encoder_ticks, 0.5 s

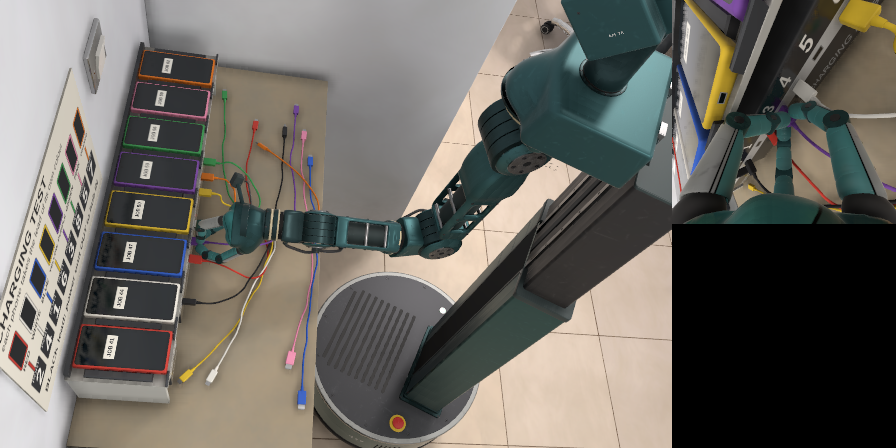R joints -34 -1 112 151 25 26, 516 243 65, 69 28 -66, -61 -26 -75, 4, tips 0 0 145, 13 8 152, -13 8 152. Torso joints 663. Base. Camera 205 733 1228, 7 -49 -87, -89 -41 17
1656,2032,3321,3766,2334,2349,4,0,0,145,13,8,152,-13,8,152,663,0,0,2048

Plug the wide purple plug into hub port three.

1656,2030,3321,3754,2328,2361,8,0,-2,145,14,8,152,-15,9,153,663,0,0,2048
